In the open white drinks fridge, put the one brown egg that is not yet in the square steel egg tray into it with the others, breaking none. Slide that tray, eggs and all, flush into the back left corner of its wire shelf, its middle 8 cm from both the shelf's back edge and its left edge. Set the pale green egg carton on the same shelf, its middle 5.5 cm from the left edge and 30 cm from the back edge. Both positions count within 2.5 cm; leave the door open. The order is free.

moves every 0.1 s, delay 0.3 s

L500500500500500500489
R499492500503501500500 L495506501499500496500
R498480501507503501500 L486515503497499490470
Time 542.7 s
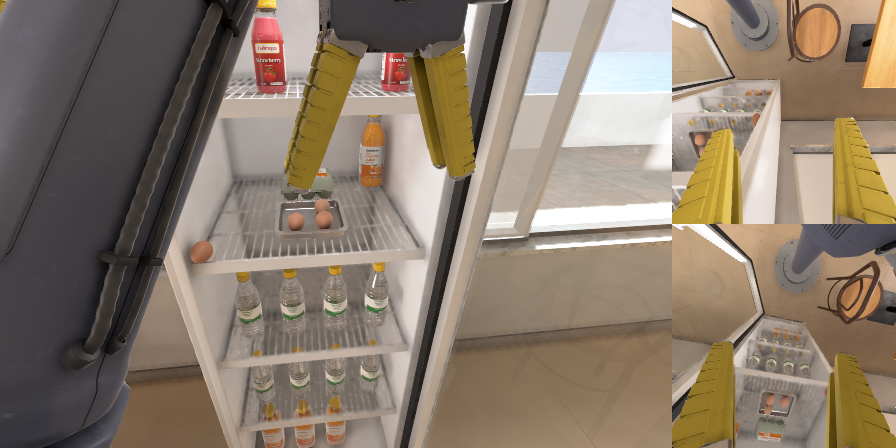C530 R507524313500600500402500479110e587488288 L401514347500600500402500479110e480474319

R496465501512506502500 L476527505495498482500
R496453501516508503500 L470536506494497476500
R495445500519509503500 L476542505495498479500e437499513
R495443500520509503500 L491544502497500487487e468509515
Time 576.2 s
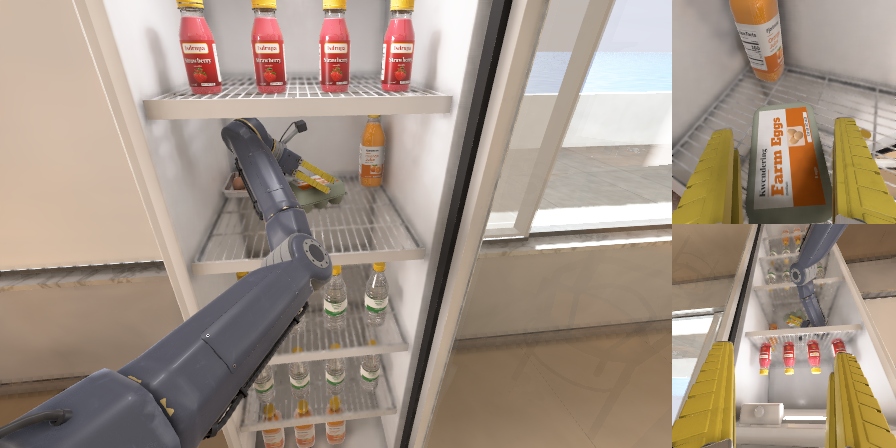C530 R503467314500577564401493509110e577460255 L486581452566560545557500418110e482585356

hold
L500500500500500500478
hold
hold
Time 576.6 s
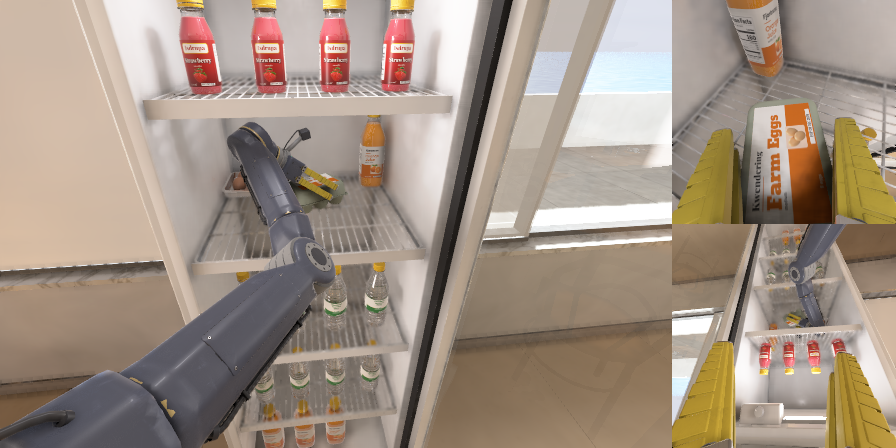C530 R503467314500577564401493509110e577460255 L487584453566561545557500418110e482585356

hold
hold
hold
hold
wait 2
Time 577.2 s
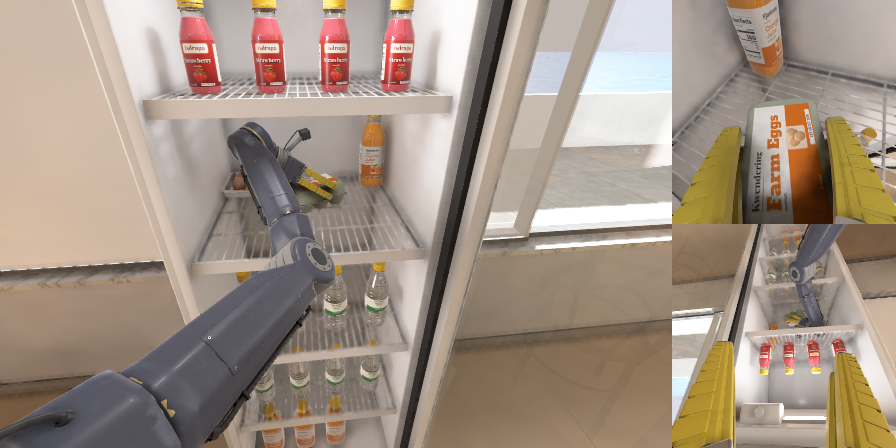C530 R503467314500577564401493509110e577460255 L487584453565561545557500418095e482585356

hold
L497493497500498500500
L492487494500495500500
L484488491500490500500
L476494490500486500500e511509493
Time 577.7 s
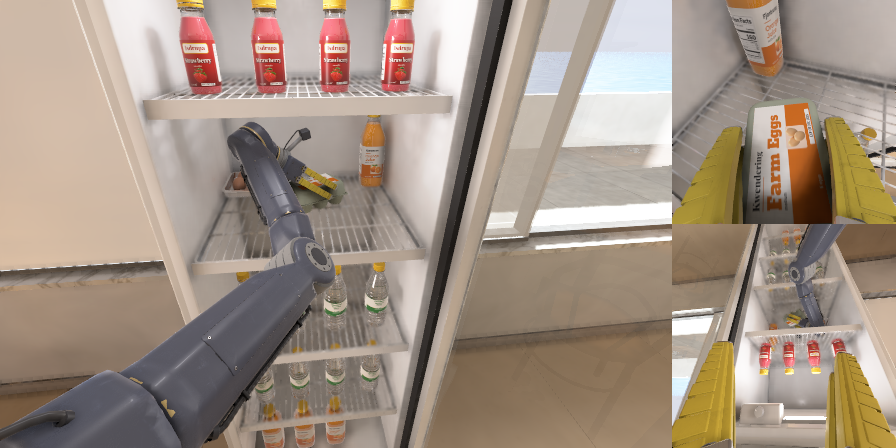C530 R503467314500577564401493509110e577460255 L487584453565561546558500418094e482586356

L472499490500483500500
L472499490500482500500
L472499489499482500500
L472499488499483500500
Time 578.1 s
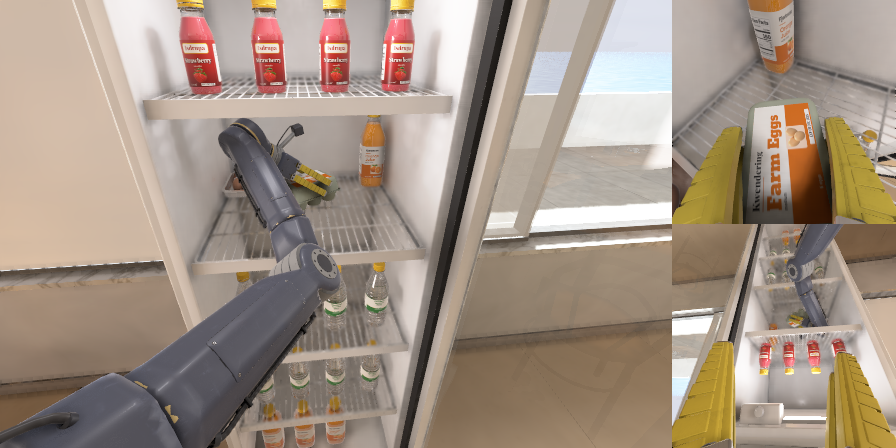C530 R503467314500577564401493509110e577460255 L478581449555560558572500431094e487589353

L471499488500482501500
L471499488500482501500
L472499488499482500500
L471499487499482500500
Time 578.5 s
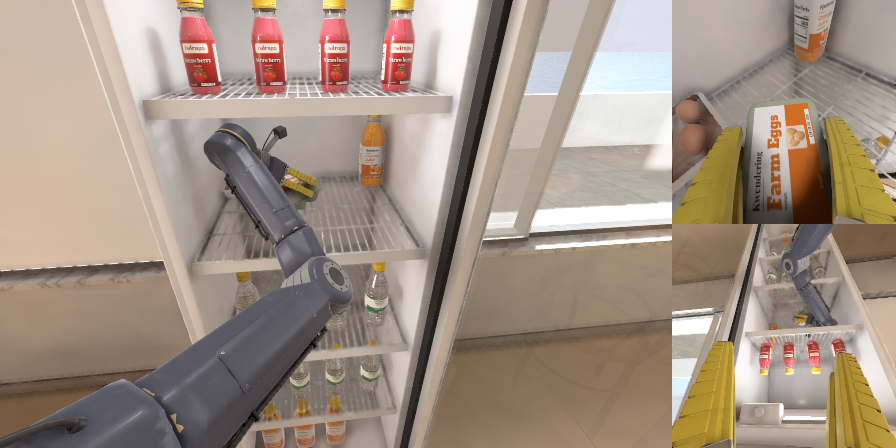C530 R503467314500577564401493509110e577460255 L467581444541560569586500449094e491593350

L471499486500482500500
L472499486500482501500
L471499486499482501500
L472499486499482500500
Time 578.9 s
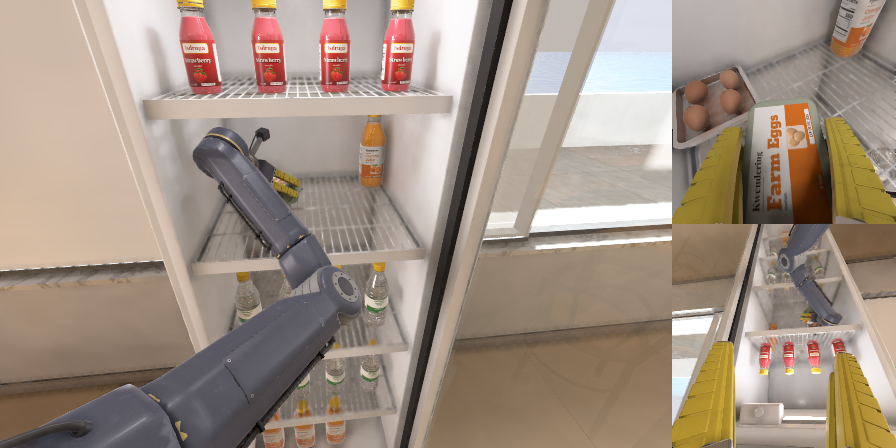C530 R503467314500577564401493509110e577460255 L455580439521560577596500474094e495596347

L473500486500483500500e506503496
L476501488500486501500e505503496
L481503492500491501500
L487505496500495500500
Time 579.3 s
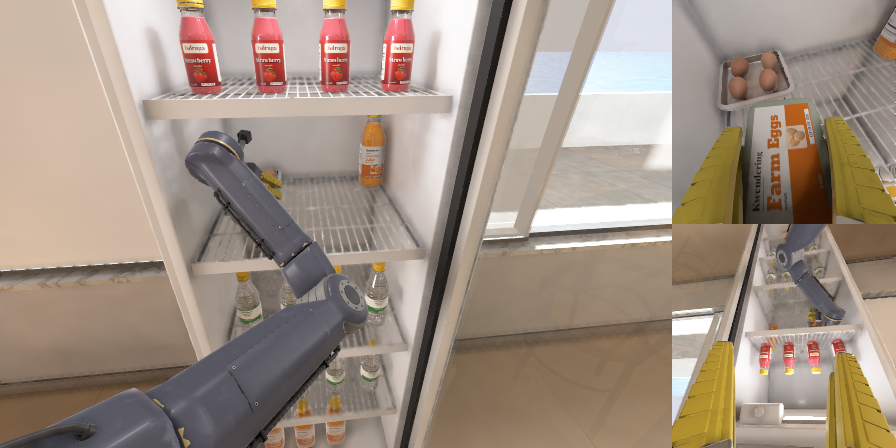C530 R503467314500577564401493509110e577460255 L441581432498560580600499502094e497598345

L491507498
L493507498
L495505499
hold
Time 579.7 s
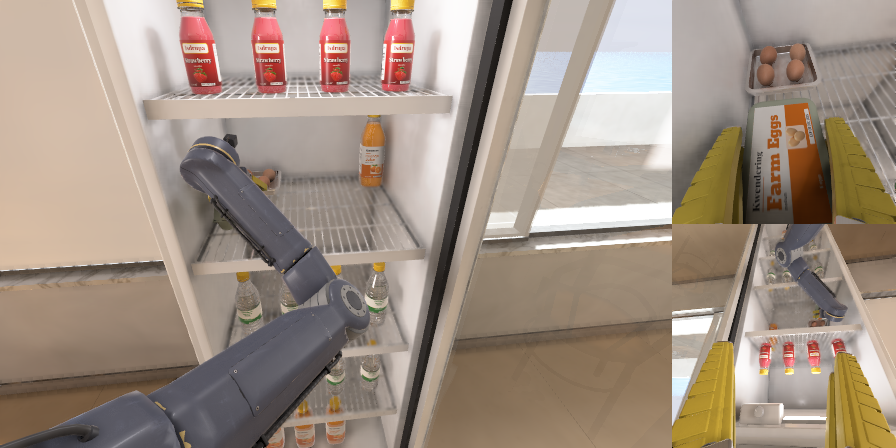C530 R503467314500577564401493509110e577460255 L435583430491560579599500512094e496600344

hold
hold
L500500500500500500510
L500500500500500500507
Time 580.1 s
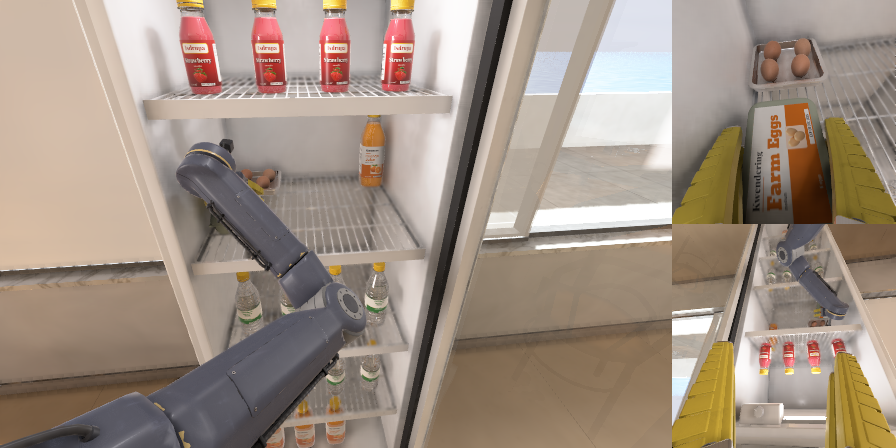C530 R503467314500577564401493509110e577460255 L434584430491561579599500512094e496601344

hold
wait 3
L500500499
L501495493
L503490486
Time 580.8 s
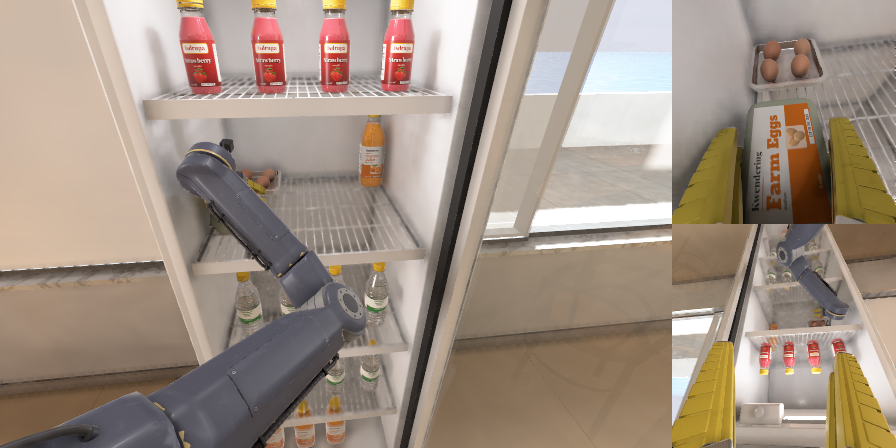C530 R503467314500577564401493509110e577460255 L434584430491561579599500512102e496601344

L505486480
L507487477501499500500
L510489471502498500500e513504490
L514491464502497501500e505521487
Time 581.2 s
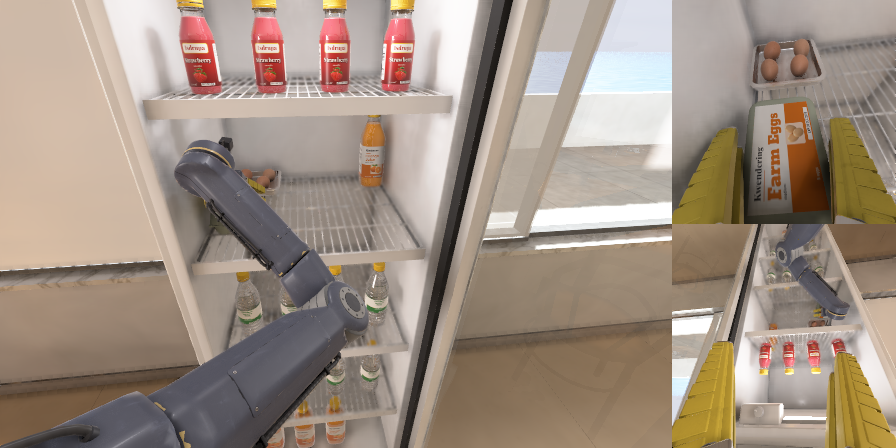C530 R503467314500577564401493509110e577460255 L435580424491560579599500512103e498599344

L517491459503497501500e497532485
L519492458504497500500e499529484
L519492458504497500500e504522484
L519491458503497500500e513512483
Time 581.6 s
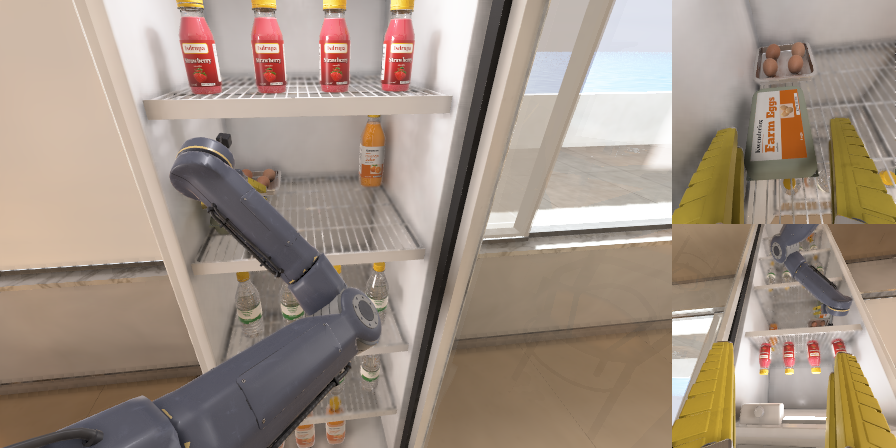C530 R503467314500577564401493509110e577460255 L440576412487558581599501515103e501606338

L518491457503497501500e515508483
L518492460503497500500e520503482
L511495475502498500500
hold
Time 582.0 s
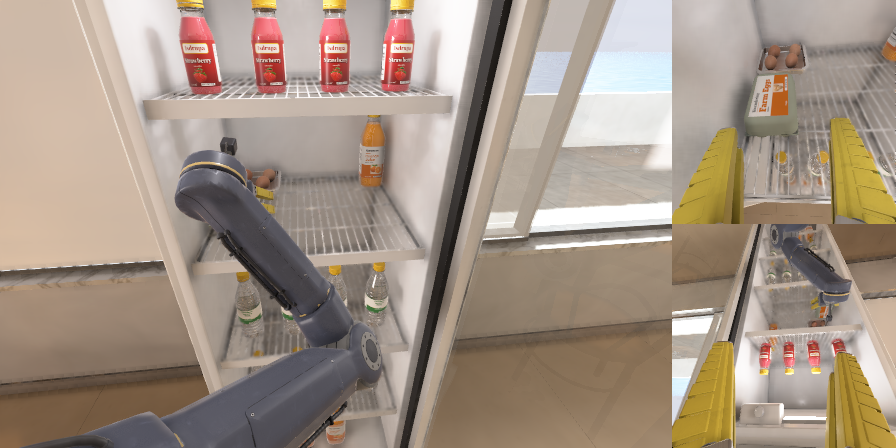C530 R503467314500577564401493509110e577460255 L449572391482551584598500520103e505614330

L500501500
hold
hold
hold
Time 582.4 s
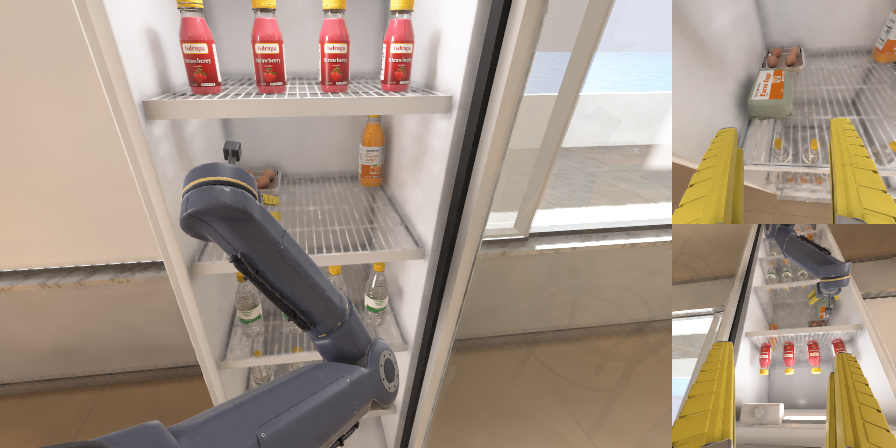C530 R503467314500577564401493509110e577460255 L451571385481550585597500522103e509614327

hold
hold
hold
hold
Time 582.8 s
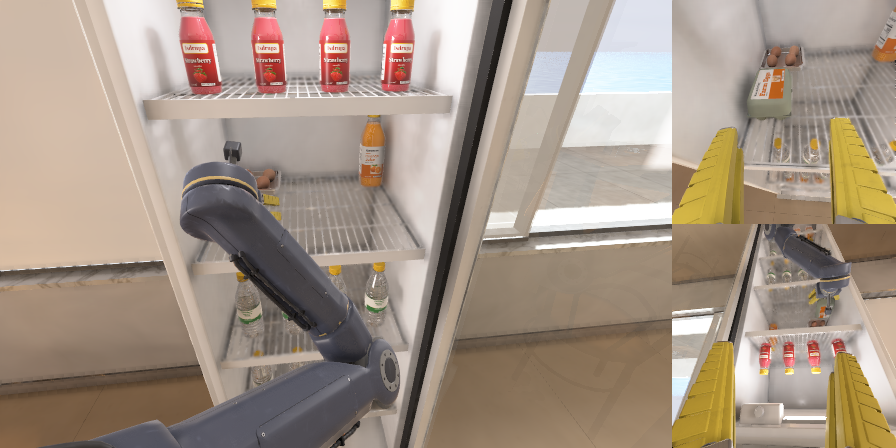C530 R503467314500577564401493509110e577460255 L451571385481550584598500522103e509614327

hold
hold
hold
hold
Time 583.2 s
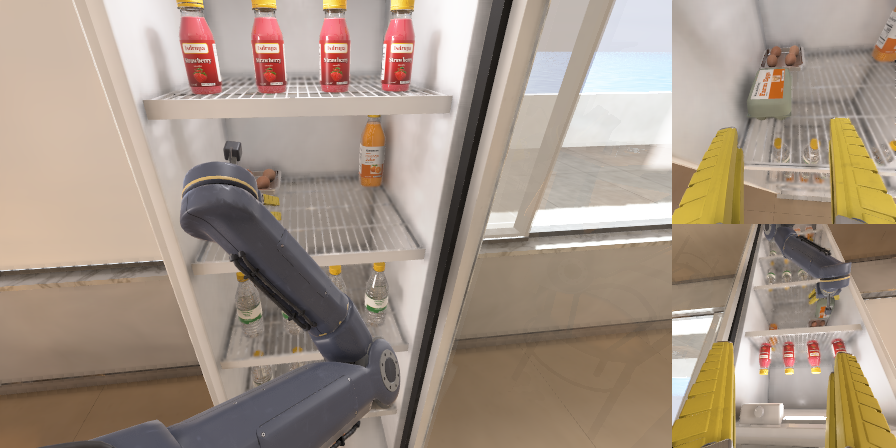C530 R503467314500577564401493509110e577460255 L451571385481550584598500522103e509613327

hold
hold
hold
hold
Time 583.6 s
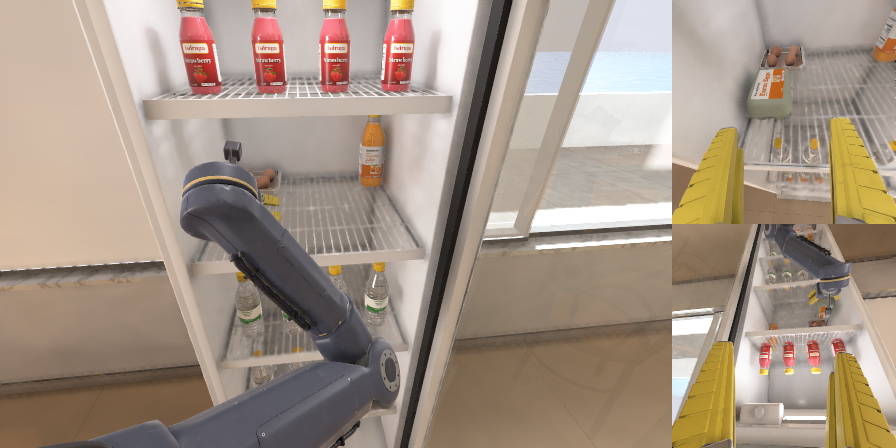C530 R503467314500577564401493509110e577460255 L451571385481550584598500522103e509613327

done
